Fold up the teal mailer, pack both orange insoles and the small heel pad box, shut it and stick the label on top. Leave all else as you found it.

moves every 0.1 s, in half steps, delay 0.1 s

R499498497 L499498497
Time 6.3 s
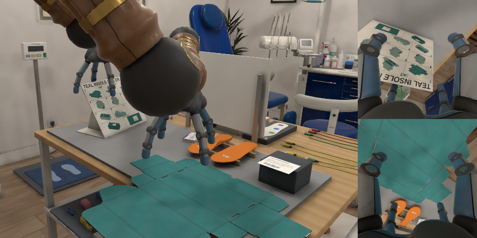C517 R501585466500600500445500584195t500390679i609500679m500609679r391500679e490519362 L420570589500600500555500416196t500610679i610500679m500390679r390500679e433507486

L479484489502502501500
L450462474503504499500
L455450490514520498500
L491450527530542498500
L516452556539556498500
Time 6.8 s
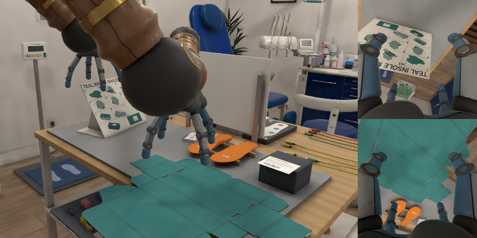C517 R501585466500600500445500584195t500390679i609500679m500609679r391500679e490519362 L413561590502599512540510409196t500610679i610500679m500390679r390500679e429512481

L529454569541560499500
L533456576544560498500e469526499
L532454578547560497500e466526505
L531452575548556503500e460530504
L529454574552550513500e454532498
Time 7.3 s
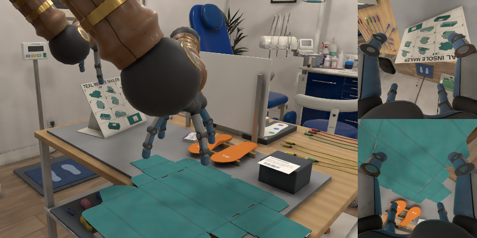C517 R501585466500600500445500584195t500390679i609500679m500609679r391500679e490519362 L423547613518586548483551416196t500610679i610500679m500390679r390500679e420520481

L532454573555546520500e448534495
L534454574557546521500e446532499
L533456576558546519500e446530508
L533456576558546519500e449524516
L520466556544534514500
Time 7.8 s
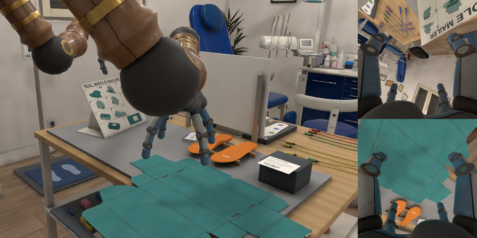C517 R501585466500600500445500584195t500390679i609500679m500609679r391500679e490519362 L433534635530559574443574464196t500610679i610500679m500390679r390500679e407527484

L506484523522516505500
L502496501
hold
hold
hold
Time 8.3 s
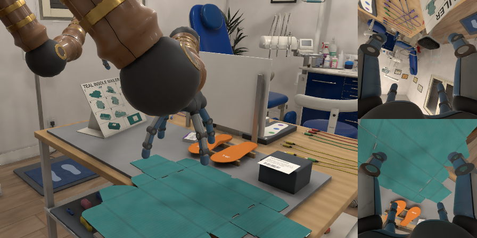C517 R501585466500600500445500584195t500390679i609500679m500609679r391500679e490519362 L434533637533555576441575471196t500610679i610500679m500390679r390500679e404528484

hold
L497496496
hold
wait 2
Le495502506
Le479508509
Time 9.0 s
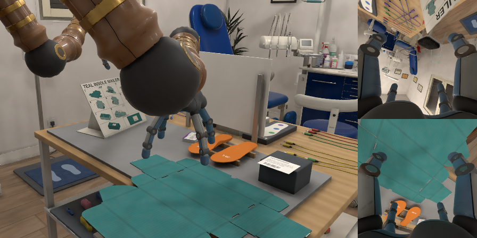C517 R501585466500600500445500584195t500390679i609500679m500609679r391500679e490519362 L434533636533555576441575471196t500610679i610500679m500390679r390500679e403529484

Le467512512
Le464512513
Le467510512
Le468508513
Le469506511
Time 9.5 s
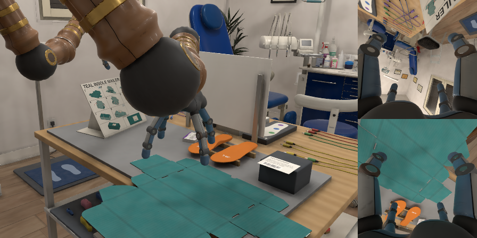C517 R501585466500600500445500584195t500390679i609500679m500609679r391500679e490519362 L433533637533556576441575471196t500610679i610500679m500390679r390500679e393532487

Le471506512
L499496497e473506513
Le474504511
Le477502510
Le478502511
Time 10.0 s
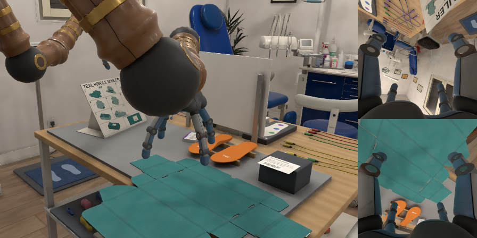C517 R501585466500600500445500584195t500390679i609500679m500609679r391500679e490519362 L434533637533555576441575471196t500610679i610500679m500390679r390500679e385534489

Le478504511
Le481502510
hold
hold
hold
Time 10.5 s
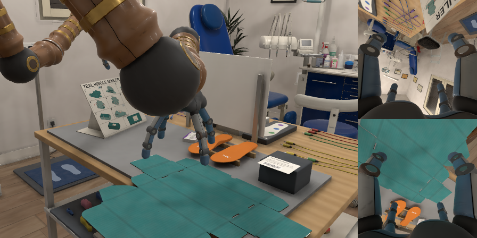C517 R501585466500600500445500584195t500390679i609500679m500609679r391500679e490519362 L433533637533555576441575471196t500610679i610500679m500390679r390500679e381535491

R510470469500488500500 L522498457502518505500
R520440440500474500500 L543498418503538508500
R526428425500470500500 L549494402504544509500
R526432424500470500500 L549494402504544509500
R528436424499468502500 L552498405502546510500
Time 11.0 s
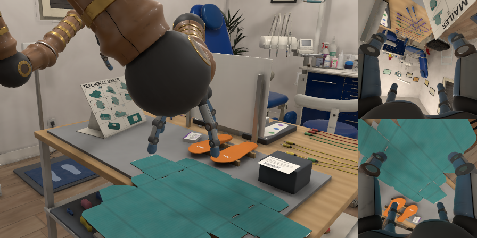C517 R506571452501600501429500571195t500390679i609500679m500609679r391500679e495515349 L444533617550556566430571492196t500610679i610500679m500390679r390500679e375538483

R528440424497466501500 L552498410502546510500
R529444423497464501500 L552498410502546510500
R529448418499464502500 L553498408502546510500
R529450414499464502500 L551498407502546510500
R529452414497464501500 L551498407502546510500
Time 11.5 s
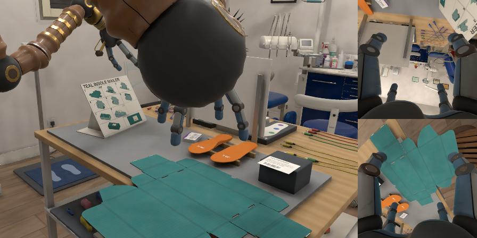C517 R513558433500600501411500546195t500390679i609500679m500609679r391500679e500505328 L458533594566560545426564521196t500610679i610500679m500390679r390500679e372539479

R532454413497464501500 L551496407502546510500
R528458420498466499500 L553498408502546510500
R517474450500478500500 L552498410503546511500
R505490482499492502500 L549498411503546511500
L535504412503548515500
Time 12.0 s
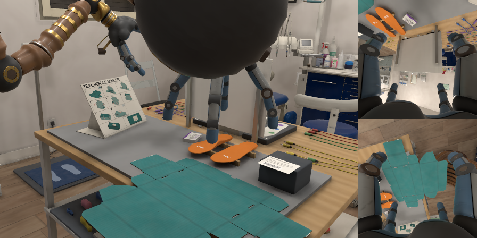C517 R520548415500600501402500521195t500390679i609500679m500609679r391500679e502497313 L472533568573566518436556553196t500610679i610500679m500390679r390500679e374539479

L515510415505550521500
L493510427509552525500
L477512441515552532500
L469514452515544532500
L468512463511534526500
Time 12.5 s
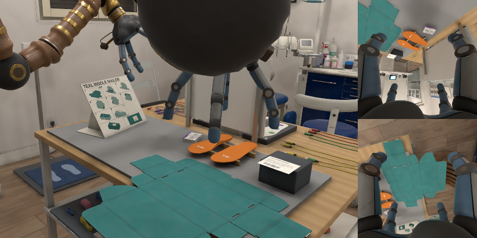C517 R520548415500600500402500521195t500390679i609500679m500609679r391500679e502496314 L472537547558582495457536583196t500610679i610500679m500390679r390500679e379537483

L468512470510532523500
L475508478509524518500e496496525
Re507494504 L486502488505514512500e481496533
L488502494503510508500e475494534
L488504494502508505500e475494530
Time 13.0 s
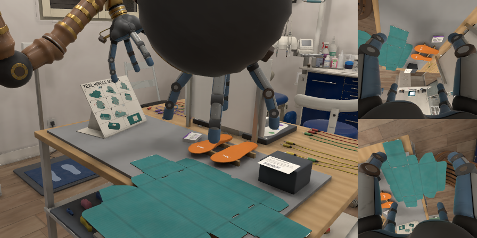C517 R520548415500600500402500521195t500390679i609500679m500609679r391500679e502496314 L466539541542590491471522593196t500610679i610500679m500390679r390500679e376537488

L490504493502506505500e477496531
L491500491502508505500e479494532
L489502492502508505500e477494531
L490504493502508505500e478494529
L492502494503508504500e481492528
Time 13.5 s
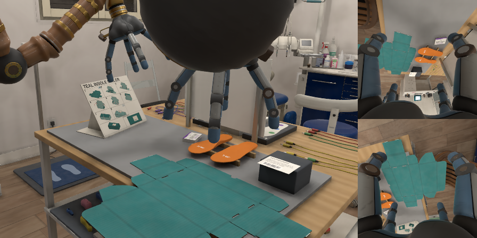C517 R520548415500600500402500521195t500390679i609500679m500609679r391500679e502496313 L464541539536593491477519595196t500610679i610500679m500390679r390500679e369536495

L491502491502508505500e481490528
L489502492502506505500e481490528
L490502493502506505500e482492529
L491502491502508505500e485492528
L489502490502510505500e482488531
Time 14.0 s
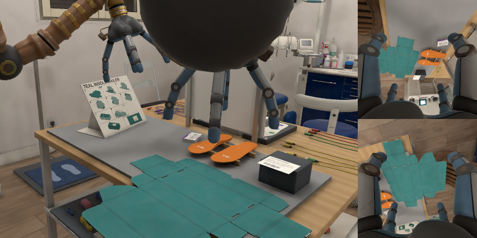C517 R520548415500600500402500521195t500390679i609500679m500609679r391500679e502496313 L462542536530595491483515597196t500610679i610500679m500390679r390500679e364534501

L482506484506516510500e469478551
L475510475510524516500e460466572
L470512471509528521500e462456582
L466514466510532523500e467446589
L461518459513536527500e472432601
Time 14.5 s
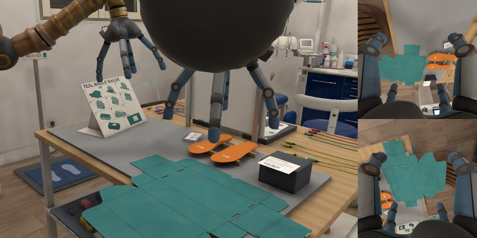C517 R520548415500600500402500521195t500390679i609500679m500609679r391500679e502496313 L455545529514599495504504600196t500610679i610500679m500390679r390500679e354525518

L461518457513538527500e486428596
L475510474506524519500e501452559
hold
hold
hold
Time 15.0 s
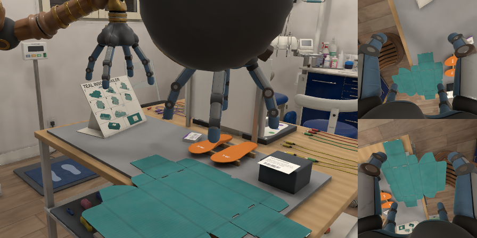C517 R520548415500600500402500521195t500390679i609500679m500609679r391500679e502496314 L449548524500600500521500598196t500610679i610500679m500390679r390500679e352515531

hold
hold
R496498498 L497500501
hold
R496498498
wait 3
B502497505
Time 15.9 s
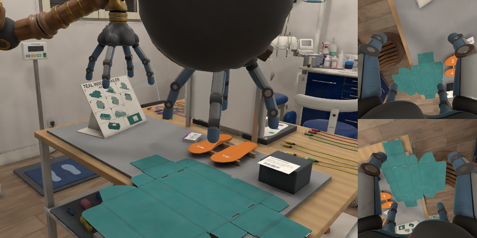C517 R520548415500600500402500521195t500390679i609500679m500609679r391500679e502496313 L449548524500600500521500598196t500610679i610500679m500390679r390500679e352515531

B506491519
L498498499 B512483536
B517477551
B521472560
B522471563
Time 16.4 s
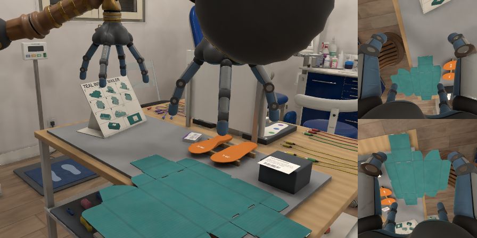C517 R525548430500600501400500508195t500390679i609500679m500609679r391500679e524496330 L441548530500600500508500600196t500610679i610500679m500390679r390500679e344515523

B521472560
B517477551
B512483537
B506491520
hold
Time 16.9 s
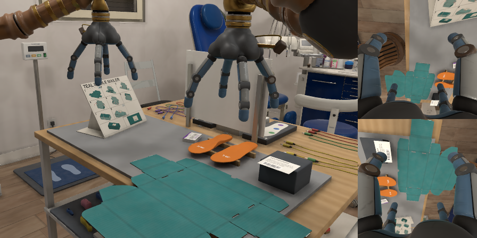C517 R532548453500600500401500490195t500390679i609500679m500609679r391500679e546496351 L431548535500600500490500599196t500610679i610500679m500390679r390500679e336515511

hold
hold
hold
hold
hold
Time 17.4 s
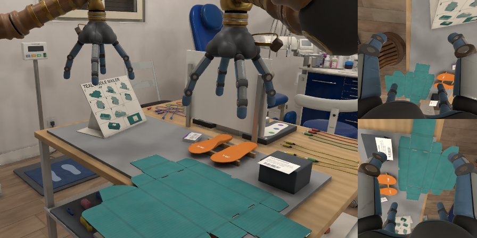C517 R531548453500600500401500490195t500390679i609500679m500609679r391500679e546496351 L430548535500600500490500599196t500610679i610500679m500390679r390500679e336515512

hold
hold
hold
hold
R498498499
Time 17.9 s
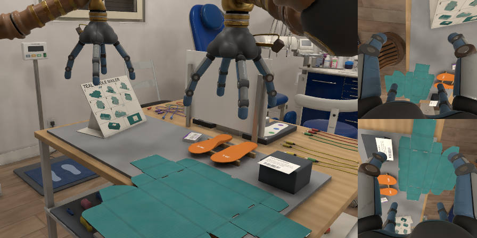C517 R531548453500600500401500490195t500390679i609500679m500609679r391500679e546496351 L430548535500600500490500599196t500610679i610500679m500390679r390500679e336515512

hold
Re503504506 Le502498514
L498498499
Re505512507 L498496499e501500521
Re507514508 Le499500524
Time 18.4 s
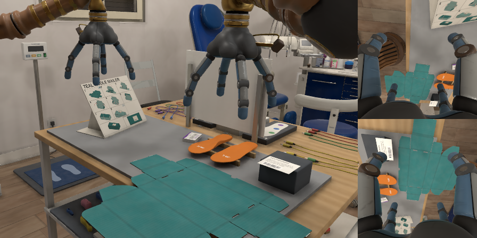C517 R531548453500600501401500490195t500390679i609500679m500609679r391500679e547497351 L430548535500600500490500599196t500610679i610500679m500390679r390500679e335515514

Re509516509 Le500502527
R498496499e509516509 Le500500527
Re508518511 Le500500530
Re510520512 Le499500531
Re511520513 Le499502531
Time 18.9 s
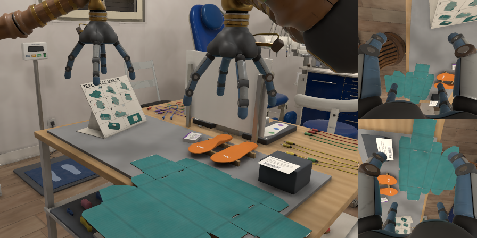C517 R531548453500600501401500490195t500390679i609500679m500609679r391500679e549502353 L430548535500600500490500599196t500610679i610500679m500390679r390500679e334515521

Re511522513 Le501504532
Re513524514 Le501504532
R499498497e513524514 Le503504533
Re512524515 Le503502533
Re512524515 Le502502530
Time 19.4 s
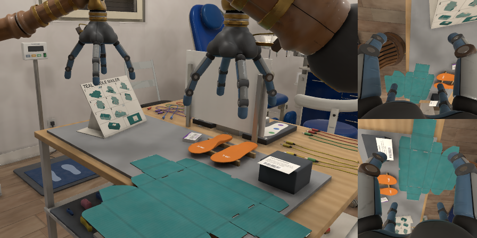C517 R531548453500600501401500490195t500390679i609500679m500609679r391500679e552509355 L430548535500600500490500599196t500610679i610500679m500390679r390500679e334517530

Re512522515 Le503502529
Re512522515 Le504502527
Re512522515 Le504500527
Re512520515 Le505502525
Re512520515 Le506502523
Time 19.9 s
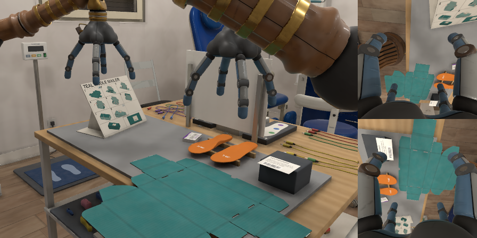C517 R531548453500600501401500490195t500390679i609500679m500609679r391500679e555515358 L430548535500600500490500599196t500610679i610500679m500390679r390500679e334517537

Re512520515 Le504502522
R498500499e512518515 Le505504521
Re515512515 Le506506519
Re517506511 Le506504519
Re517504511 Le507504517
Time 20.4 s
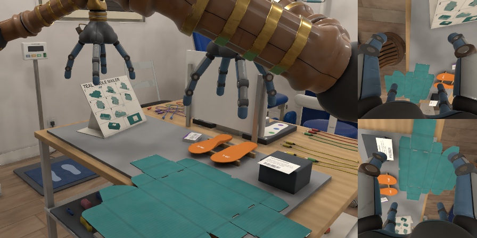C517 R531548453500600500401500490195t500390679i609500679m500609679r391500679e559519361 L430548535500600500490500599196t500610679i610500679m500390679r390500679e335518542

Re515506510 Le507506517
Re514506512 Le508506515
Re512506511 Le508508515
Re511506510 Le507506513
Re508506506 Le506504510
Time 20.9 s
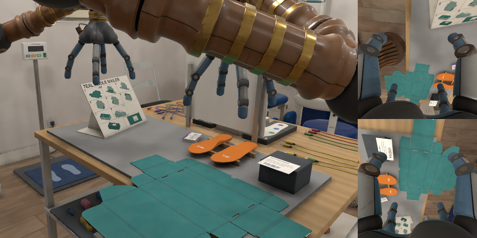C517 R531548453500600501401500490195t500390679i609500679m500609679r391500679e562521363 L430548535500600500490500599196t500610679i610500679m500390679r390500679e336520546

R499500497e506502505 L498500499e505502507
Re506504505 Le503504506
hold
R498500499e502502505 L499500497e504502505
hold
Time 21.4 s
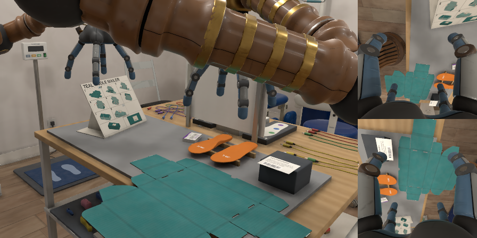C517 R531548453500600500401500490195t500390679i609500679m500609679r391500679e564521364 L430548535500600500490500599196t500610679i610500679m500390679r390500679e336520548

hold
hold
hold
R505520491502502501500e501496476 L530518477498502499500e513470514
R511542483503504504500e501492451 L560538455497504496500e528434524
R515550476504506505500e499490441 L573544446497504496500e539420525
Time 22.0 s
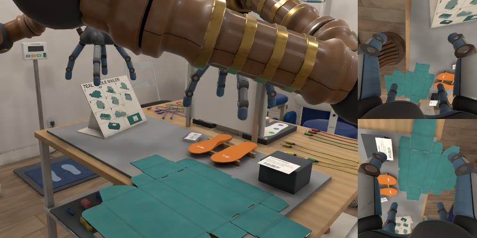C517 R532551452499600501400500491195t500390679i609500679m500609679r391500679e564520359 L435551532500600499491501600196t500610679i610500679m500390679r390500679e339513550

R516550474504506505500e497488442 L573544448497504496500e549426523
R515548476504506505500e497486444 L570544449498506495500e562466512
R513548480505506503500e496484448 L570544449497506494500e569512507
R512548481504506502500e496482453 L570544449497504494500e573532502
R513548480503504504500e494484456 L570544449497504494500e575534499
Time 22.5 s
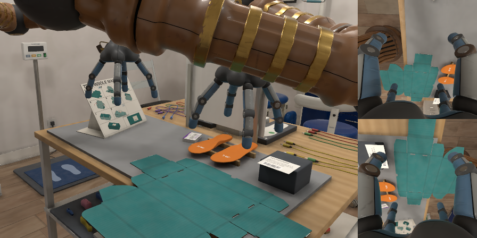C517 R537567446496600504400496497195t500390679i609500679m500609679r391500679e563516343 L457565517503600496496504600196t500610679i610500679m500390679r390500679e357507554

R513548480504504505500e489504456 L570544449496506495500
R514548478505506503500 L570544449496506495500
R513548480504506502500 L571546447497504494500
R510548481503506504500 L570544449498504495500
R509546482504506505500 L569544450498504495500
